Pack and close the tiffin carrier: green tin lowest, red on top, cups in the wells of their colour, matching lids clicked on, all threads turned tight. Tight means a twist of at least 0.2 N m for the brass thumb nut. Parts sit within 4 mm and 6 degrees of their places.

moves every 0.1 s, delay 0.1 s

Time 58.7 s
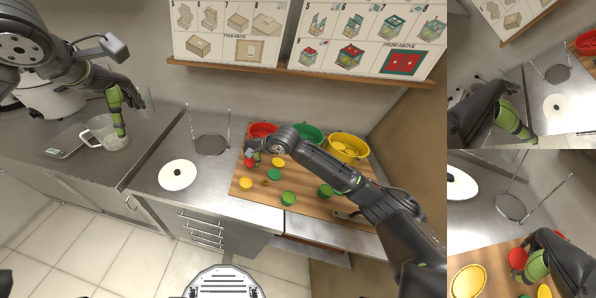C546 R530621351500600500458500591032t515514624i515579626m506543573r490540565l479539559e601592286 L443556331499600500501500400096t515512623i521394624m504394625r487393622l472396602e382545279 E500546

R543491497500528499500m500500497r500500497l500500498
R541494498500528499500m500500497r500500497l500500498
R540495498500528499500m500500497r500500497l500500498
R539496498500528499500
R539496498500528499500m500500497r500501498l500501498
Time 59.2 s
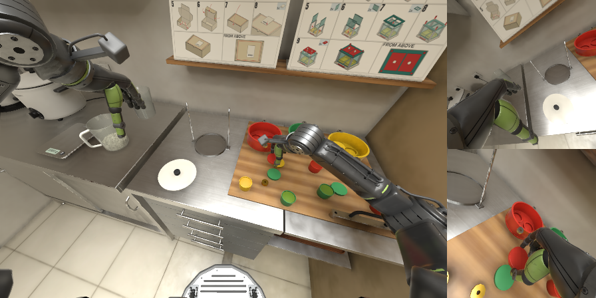C546 R554616351500600500509500600032t515514624i515579625m506543568r490540560l479539555e609590280 L443556331499600500501500400096t515512623i521394624m504394625r487393622l472396602e382545279 E500546

R539497498500528499500e508495495
R540497498500528499500e507495496
R542496498500528499500t501507500m500501499r499501499l500501499
R544496498500527499500
R545496498500526499500
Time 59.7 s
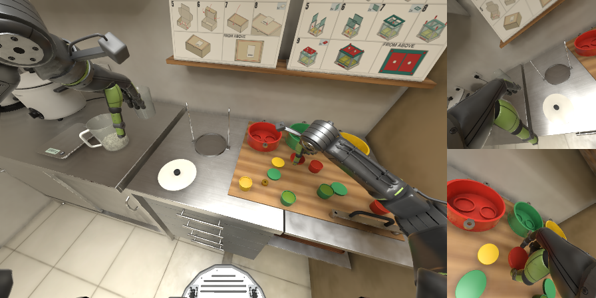C546 R576615350501600500559500581032t515514624i515579625m506544565r490541558l479541553e613588276 L443556331499600500501500400096t515512623i521394624m504394625r487393622l472396602e382545279 E500546

R542496497500522500500
R535496497500517499500
R519497498500509499500
R505498499
R499499499
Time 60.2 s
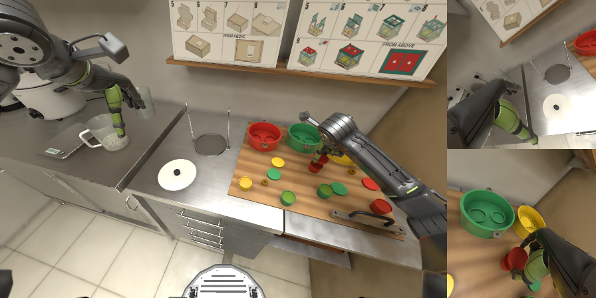C546 R596613349501600499584500555032t515514624i515579625m506544564r490542558l478541552e616586274 L443556331499600500501500400096t515512623i521394624m504394625r487393622l472396602e382545279 E500546

R498499499500500499500
hold
R499499499
R499501499i500493499r500501500
R499513498500501501500t500505500i500494500m500500501
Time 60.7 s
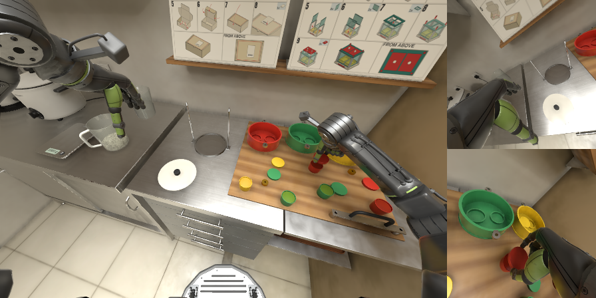C546 R596613349502600499584499555032t515514624i515579625m506544564r490542558l478541552e616586274 L443556331499600500501500400096t515512623i521394624m504394625r487393622l472396602e382545279 E500546

R499523498i500495500m500500502r500500501l500499501
R499520498t500504500i501496500m500500502r500499502l501499502
R499510499500500500500i501497500m500499503r500499502
R499505499t500503500r500500502l501500502
R499504499m500500502r500500502
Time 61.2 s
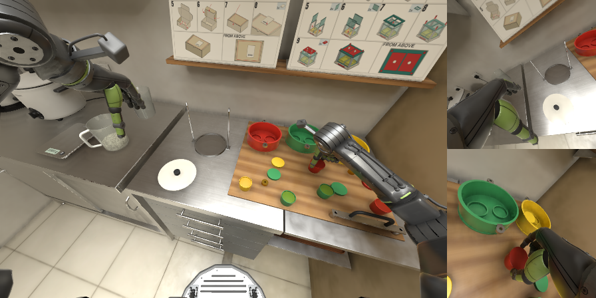C546 R596622349501600499584500554033t515514625i515579626m506544567r490541559l479540554e615589272 L443556331499600500501500400096t515512623i521394624m504394625r487393622l472396602e382545279 E500546

R499503498m500500502l500499502e500498501
Rr500499502
R499499499
Rm500500501
Rt500502500i500498500
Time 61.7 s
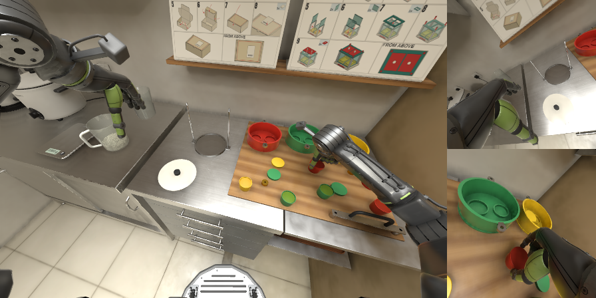C546 R596623349501600499584500554033t515513625i515579626m506543570r490540562l479539556e616589271 L443557331499600500501500400096t515512623i521394624m504394625r487393622l472396602e382545279 E500546

Rt500501500i500499500
Rt500499500i500501500m500500499
Rt500497500i500503500
Rt500495500i500505500
Ri500505500m500500502r500500501l500500501
Rm500500503r500500502l500500502
Rm500500504r500500502
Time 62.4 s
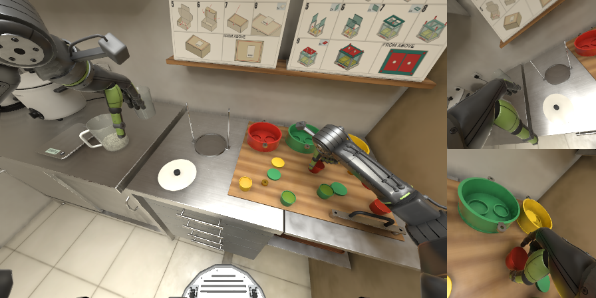C546 R596623349501600499584500554040t515509625i515584626m506543570r490540563l478539557e616589271 L443557331499600500501500400096t515512623i521394624m504394625r487393622l472396602e382545279 E500546

R499498499r500500502l500500502
R499492499
R498486498500500501500r500500501l501500501
R493488494
R486494489
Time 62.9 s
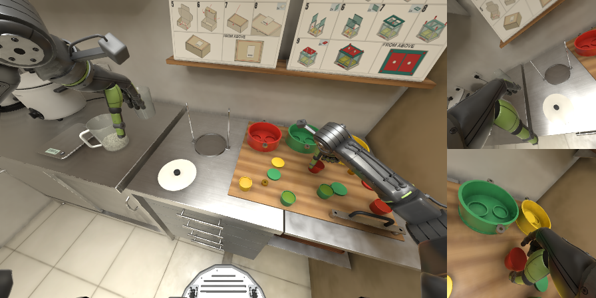C546 R596620349500600499584501554042t515508625i515585626m506543574r490540566l478539559e616588272 L443557331499600500501500400096t515512623i521394624m504394625r487393622l472396602e382545279 E500546

R481499487
R481503487
R487507491
R495510496
R499512498
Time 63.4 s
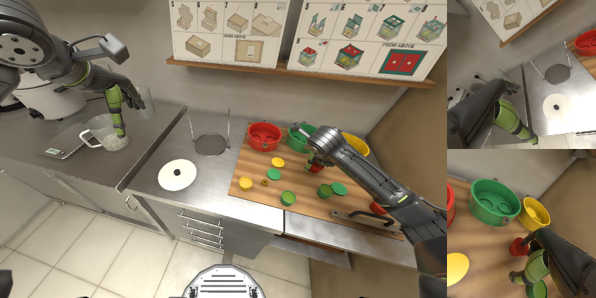C546 R588621344500600499584500554042t515508625i515586626m506543574r490540566l479539560e614591272 L443557331499600500501500400096t515512623i521394624m504394625r487393622l472396602e382545279 E500546

R499516498
R499516498i500499500
hold
hold
hold
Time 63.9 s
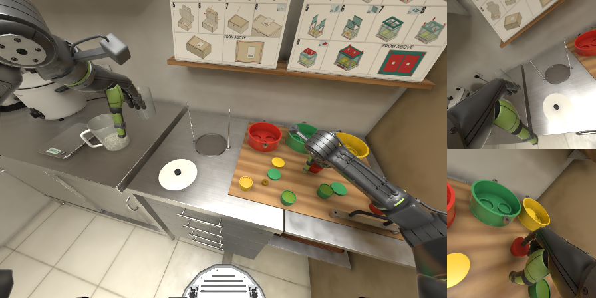C546 R589622345502600503584497553042t515508625i514586625m506543574r490540566l479539560e615592272 L443557332499600500501500400096t515512623i521394624m504394625r487393622l472396602e383546280 E500546

R499503498
R500492499
R501488501i501498501
R502488501
R506493503i500501500
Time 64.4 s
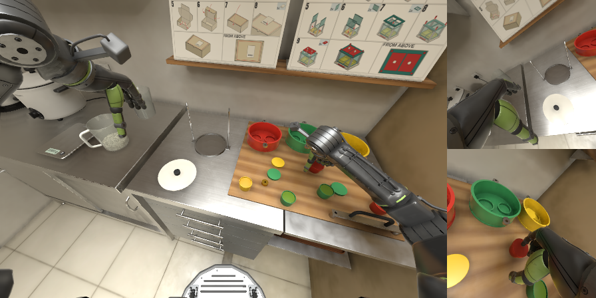C546 R589619344501600499584500554042t515508625i515585626m506543574r490540566l479539560e614590272 L443557332499600500501500400096t515512623i521394624m504394625r487393622l472396602e382545279 E500546

R512497506i500501500
R516501508
R515505509e503495500
R509512505
R503516501
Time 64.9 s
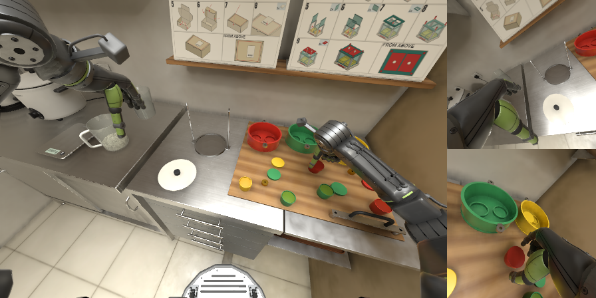C546 R595619348500600498584501554042t515508625i515586626m506543574r490540566l479539560e616588272 L443556331499600500501500400096t515512623i521394624m504394625r487393622l472396602e382545279 E500546

R500512499
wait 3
Rt500503500i500497500
hold
Ri500497500
Rt500502500i500496500
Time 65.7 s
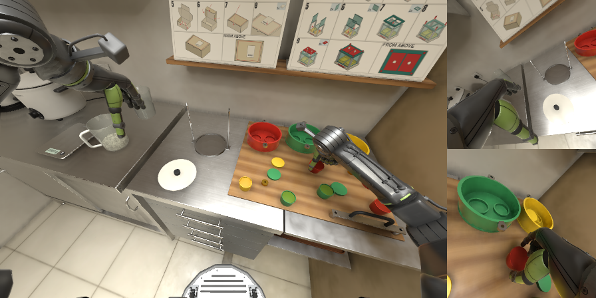C546 R596624349500600499584501554038t515510625i515583626m506543574r490540566l479539560e616589271 L443556331499600500501500400096t515512623i521394624m504394625r487393622l472396602e382545279 E500546

Rt500503500i500496500
Ri500496500
Rt500503500i500495500
Rt500499500i500499500
Rt500504499i500496499m500500499r500500499l500500499
Rt500505499i500495499m500500497r500500497l500500497
R499493499t500507499i500494499
R499484499m500500497r500500497l500500497
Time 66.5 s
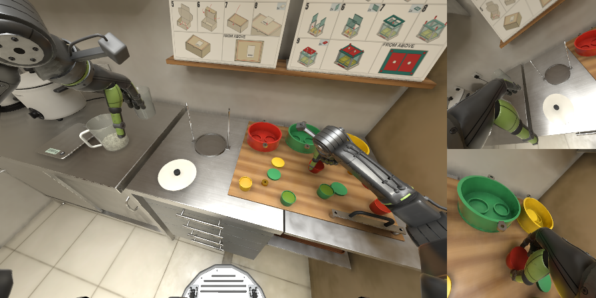C546 R596624349500600499584501554033t515512624i515578625m506543573r490540564l479539558e616589271 L443556331499600500501500400096t515512623i521394624m504394625r487393622l472396602e382545279 E500546

R498474500500498499500i500494500m500500497r500500497
R496467501500494500500m500500497l500501498
R492462506499491500500m500500497r500501498
R486460513500488500500
R478466522500486500500
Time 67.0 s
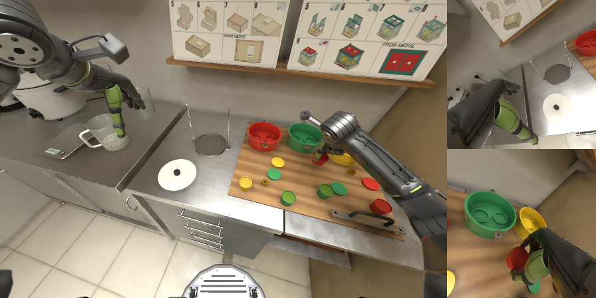C546 R595610351500600498580501560033t515513624i515578626m506544568r490541560l478540555e616585275 L443556331499600500501500400096t515512623i521394624m504394625r487393622l472396602e382545279 E500546

R472476529500484500500
R468487534500483500500
R466497535500483500500
R466504535501483500500e477497523
R466508535501484500500e476497521
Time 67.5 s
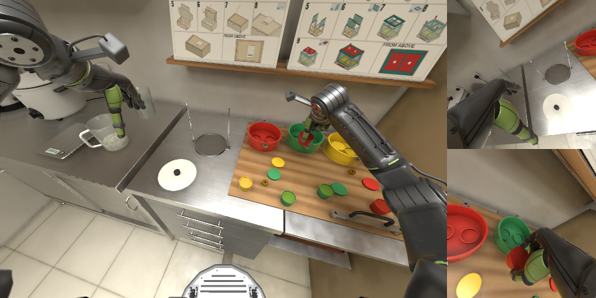C546 R580600367500600497558502581033t515513624i515578626m506544567r490541560l478540554e606581288 L443556331499600500501500400096t515512623i521394624m504394625r487393622l472396602e382545279 E500546

R467509535501485501500
R466509535501485501500
R469509531501487500500
R473508526501491500500
R482506518501494500500
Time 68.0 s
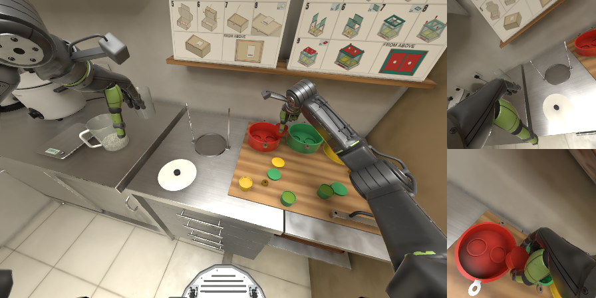C546 R562605386500600497533502595033t515513624i515578626m506544567r490541560l478540554e591579299 L443556331499600500501500400096t515512623i521394624m504394625r487393622l472396602e382545279 E500546

R492502507
hold
hold
hold
hold
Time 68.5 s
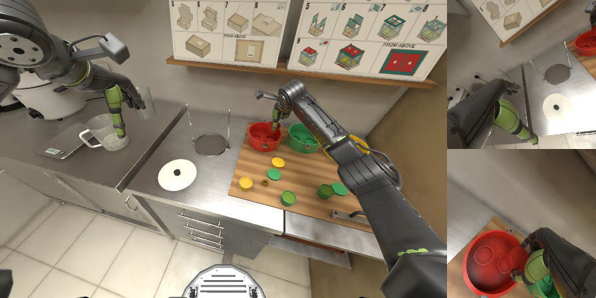C546 R558606391500600498527502596033t515513624i515578626m506544567r490541560l478540554e587578302 L443556331499600500501500400096t515512623i521394624m504394625r487393622l472396602e382545279 E500546

R499511499
R499523499
R499528498
R499525498501500500500
R499518498t499506500i501493499m500501499r500501499l500500499
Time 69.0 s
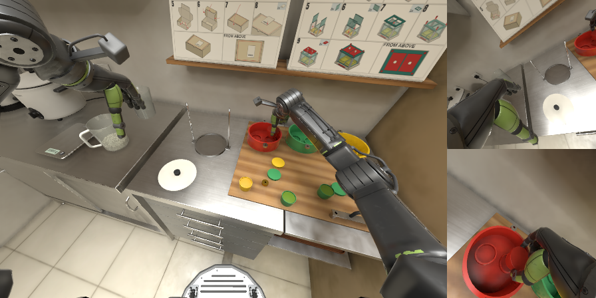C546 R558615391500600498528502596033t515513624i515578626m506544567r490541560l478540554e586582301 L443556331499600500501500400096t515512623i521394624m504394625r487393622l472396602e382545279 E500546

R499510499
R499506499
R499506498
R499503498
hold
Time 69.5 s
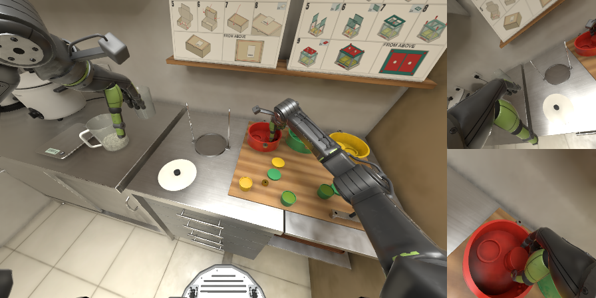C546 R558622391500600499528501596033t514512624i515577625m506545566r490542559l478540554e586585299 L443556331499600500501500400096t515512623i521394624m504394625r487393622l472396602e382545279 E500546

R499500499
hold
Rt501505500i501496500
Rt500502500i500499500
Rt500499500i500501500
Rt500497500i500503500
Rt500495500i500505500
hold
Rt501500500i500504500m500499503r500500502l500500502
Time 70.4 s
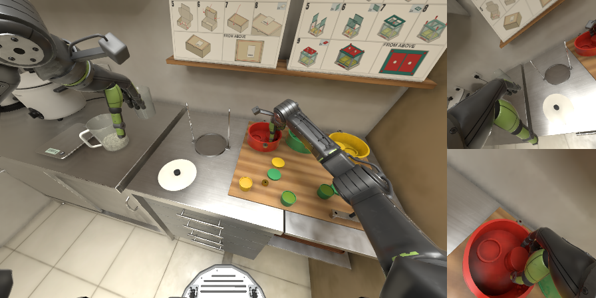C546 R558622391500600499528501596040t513508624i515581626m506545566r490542559l478540554e586586299 L443556331499600500501500400096t515512623i521394624m504394625r487393622l472396602e382545279 E500546

Rm500499505l501498503
R499497498m500500506l501498503
R499487498t501501500m500500505r500500502l501499503
R500475498
R506470495501504499500r500500502e506485504
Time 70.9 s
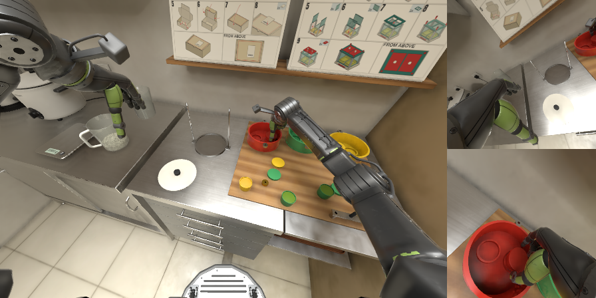C546 R558619391500600499528501596040t515509624i515584626m506544573r490542562l479538557e586585299 L443556331499600500501500400096t515512623i521394624m504394625r487393622l472396602e382545279 E500546

R513471490502508499500m500500501r499500502l500500501e511489500
R525481483504515498500
R534493478505520498500r500499501l500501501
R537501476505522497500r500499501
R535505477505522496500
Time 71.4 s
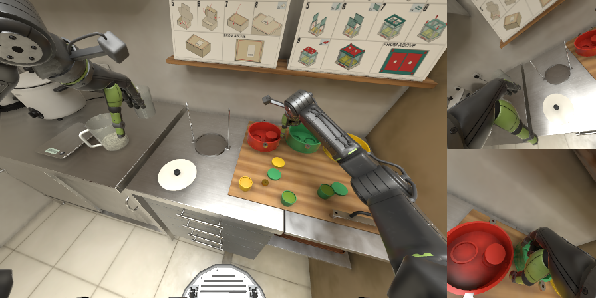C546 R571609384503600505551494586040t515509624i515584626m506544574r490541564l479539559e594582296 L443556331499600500501500400096t515512623i521394624m504394625r487393622l472396602e382545279 E500546

R530506480504518497500r500499501
R524505484502513497500
R514502490501507498500
hold
hold
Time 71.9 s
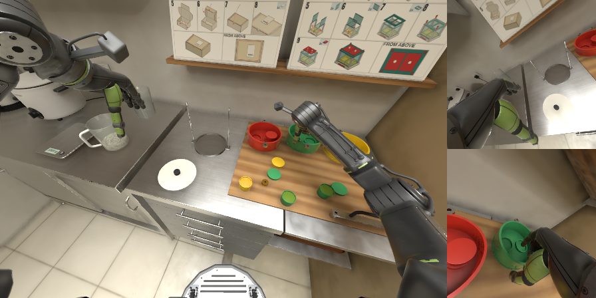C546 R584612376510599509570487570040t515509624i515584626m506544574r490540566l479539559e601586290 L443556331499600500501500400096t515512623i521394624m504394625r487393622l472396602e382545279 E500546

hold
hold
R498512499t500505500i500495500
R498524499499500500500t500511500i500488500
R499522498t500511500i500488500e497505499
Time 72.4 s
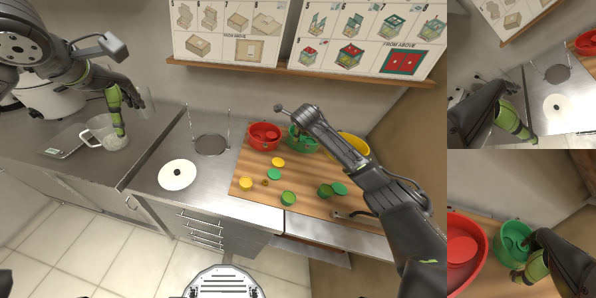C546 R584614377510599509570487570038t515510624i515583626m506544574r490540566l479539559e601587289 L443556331499600500501500400096t515512623i521394624m504394625r487393622l472396602e382545279 E500546

R499511499t500510500i500489500
R500504498t500508500i500494500
R499501498t500501499i500496499
Rt501504499i501493499m500500497r500500498l500500498
Rt500501500i500498500m499500500r500500501l500499500
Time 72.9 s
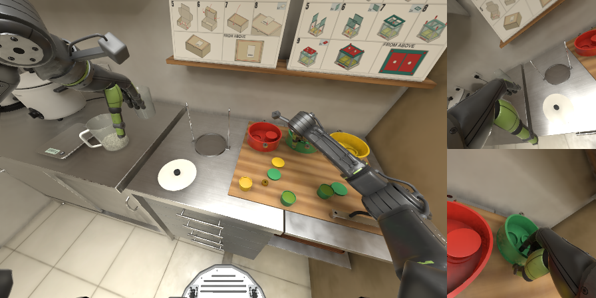C546 R584621376510599508570487570017t515524624i515567625m506544574r490540565l479539559e601589288 L443556331499600500501500400096t515512623i521394624m504394625r487393622l472396602e382545279 E500546

Rt500505499i500496499m500500498r500500499l500500499
Rt500501500i499503500m500500502r500500501l500500501
Rt500503501i500497501r500500501
Rt500502501i500498501
Rt500504500i500495500
Rt500505500i501494500
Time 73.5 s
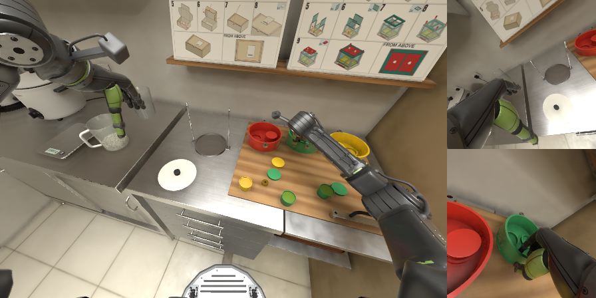C546 R584621376510599508570487570010t515528625i516563626m506543574r490540566l478539559e601589288 L443556331499600500501500400096t515512623i521394624m504394625r487393622l472396602e382545279 E500546

Rt500505500
Rt500504500i501494500
Rt500505500i500494500
Ri500494500
Rt499505500
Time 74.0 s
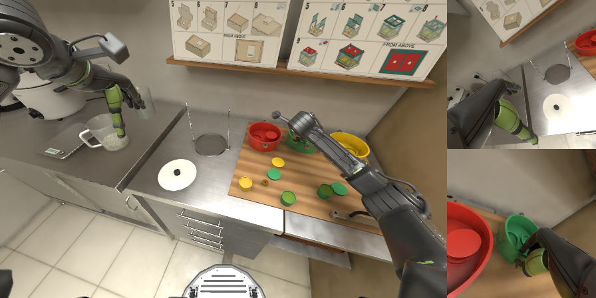C546 R584621376510599508570487570000t515535624i516556626m506543575r490540566l478539559e601589288 L443556331499600500501500400096t515512623i521394624m504394625r487393622l472396602e382545279 E500546

Rt499505500i500498499
Rt500505498i501494498m500500499
Rt501509497i502489497m500500497r500500498l501500498
Rt502513495i503487495r500500497
Rt502514495i502489496m500500497r500500497l501501497
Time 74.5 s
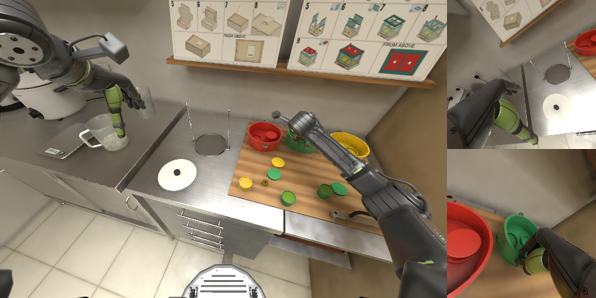C546 R584621376510599508570487570000t515536625i517551626m506543573r490540566l478539559e601589288 L443556331499600500501500400096t515512623i521394624m504394625r487393622l472396602e382545279 E500546

R498499497m500500497r500500497
R497498494t501512496m500500497r500500497l501500498
R497498489i501487495m500500497r500500497l500500498
R495498484
R495498482m500500497r500501497l500500498
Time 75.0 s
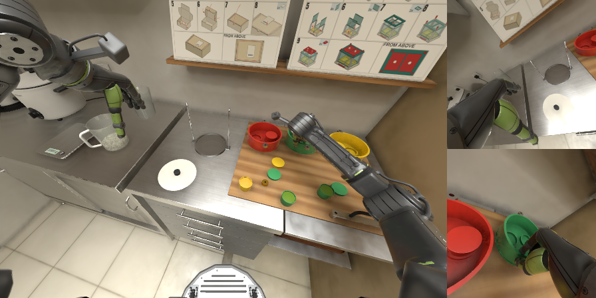C546 R583621374510599508570487570000t515538624i517552626m506544568r490540561l479540555e602589287 L443556331499600500501500400096t515512623i521394624m504394625r487393622l472396602e382545279 E500546

R495499483
R496498489m500500497r500501497l500501498
R498499495
R499499498
Rt503512496i502488496m500501499r500501499l500501499
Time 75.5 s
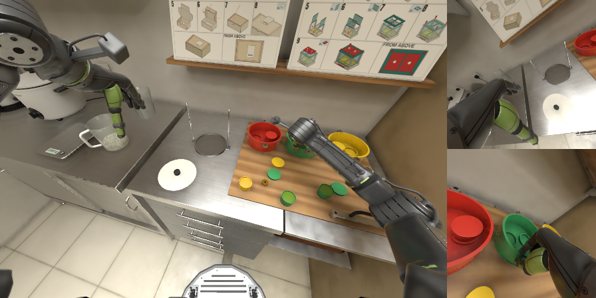C546 R581621368510599508570487570000t515537624i516552626m506544564r490541557l478541552e604591284 L443556331499600500501500400096t515512623i521394624m504394625r487393622l472396602e382545279 E500546

hold
R499498499t501506498i501494498
Rt499500500i500501500m500499501r500499500l500499501
Rt500499500i500503500
Rt500497500i499505500
Rt500491499i498514499m500500502r500499502l501500502
Rt501486499i498524499m500500506r500500504
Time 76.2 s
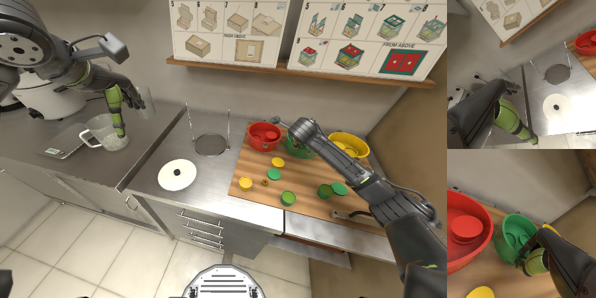C546 R581621368510599508570487570000t514534625i517552626m506543564r490541557l478541552e604591284 L443556331499600500501500400096t515512623i521394624m504394625r487393622l472396602e382545279 E500546

Rt501492500i499517499m500500503r500499503l501499505
Rt501498500i500505500m500498504r500500506
Rt500502500m500500505l500500503
Rl500500502
Rr500500502
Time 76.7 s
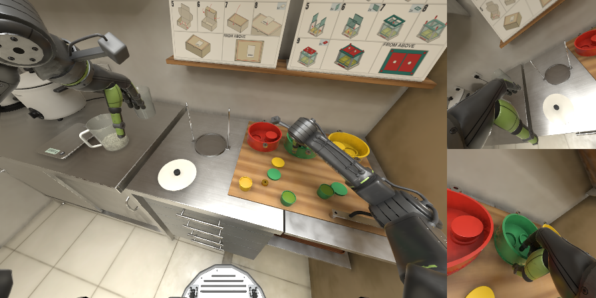C546 R581621368510599508570487570017t515524624i515570626m506542572r490540564l479540558e604591284 L443556331499600500501500400096t515512623i521394624m504394625r487393622l472396602e382545279 E500546

hold
R499492499m500500501l500499501
R499481499
R496475493500503500500
R491478482499508500500
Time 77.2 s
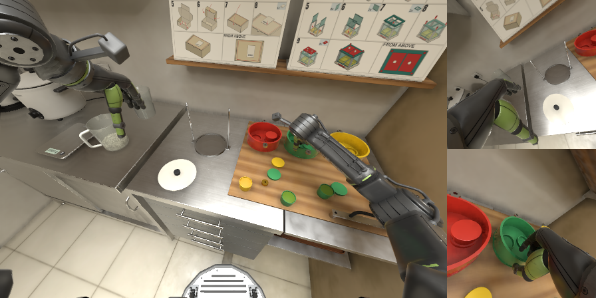C546 R581616368510599508570487570016t515525624i515569626m506543574r491540566l478539559e604590285 L443556331499600500501500400096t515512623i521394624m504394625r487393622l472396602e382545279 E500546

R487485478499510501500
R488494481499510501500e493500506
R489500484499510501500e495498506
R488501486499509502500e505477510
R488501486499509502500e512459512
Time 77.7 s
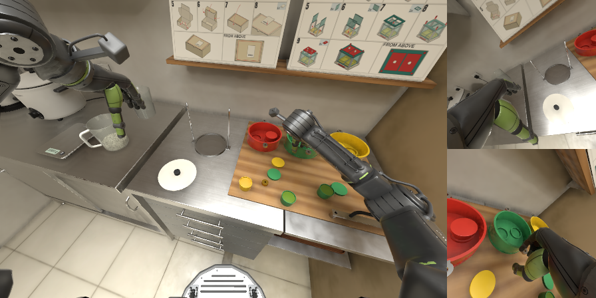C546 R575611358509599505582490557016t515525624i515569626m506543574r491540566l478539559e602589288 L443556331499600500501500400096t515512623i521394624m504394625r487393622l472396602e382545279 E500546

R488503483498511502500e508454514
R480509482497516503500e497455519
R474513482498520504500e484461524
R469515481498522504500e476471524
R466516479498523504500e472480522
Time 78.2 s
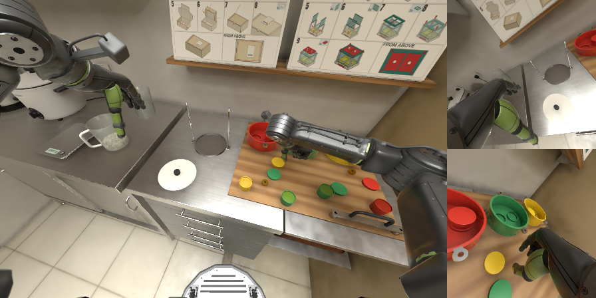C546 R565616349506600501595494531016t515525624i515569626m506543574r491540566l478539559e602566296 L443556331499600500501500400096t515512623i521394624m504394625r487393622l472396602e382545279 E500546

R468513481499520503500e472491518
R473511484499515503500e478494513
R483507489499508502500e486495508
R493502495e494500503
Re498500501
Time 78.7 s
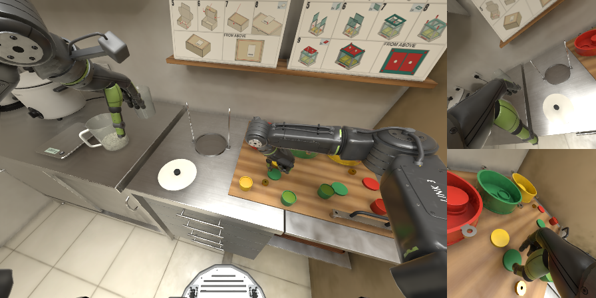C546 R553622341502600499600498504016t515525624i515569626m506543574r491540566l478539559e591560304 L443556331499600500501500400096t515512623i521394624m504394625r487393622l472396602e382545279 E500546

hold
hold
hold
hold
R500509500t500490500i500510500e497502501
R500518500501500500500t500483500i500517500e496499502
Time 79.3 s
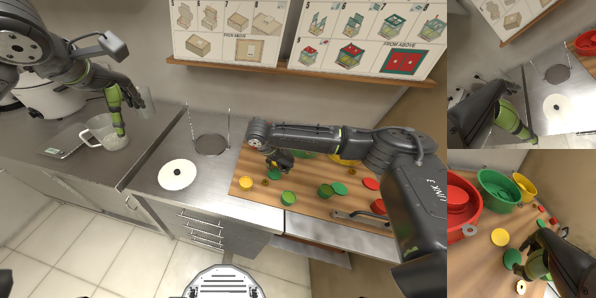C546 R553622341502600498600499504016t515525624i515569626m506543574r491540566l478539559e591559305 L443556331499600500501500400096t515512623i521394624m504394625r487393622l472396602e382545279 E500546

R500516500e494499503
R500508499e496499502
R499504499e496497502
R499505499e496498502
Re496499502
